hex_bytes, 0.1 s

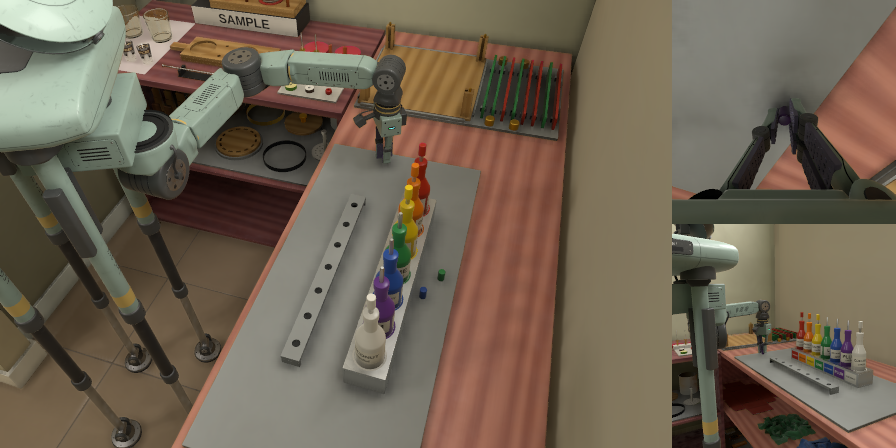R 99 944 1098, 0 100 0, -21 0 98, 13. Base. Camera 981, -3 74 67, 100 4 0

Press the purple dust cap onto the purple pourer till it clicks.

8008007C6800800800FFF800800800
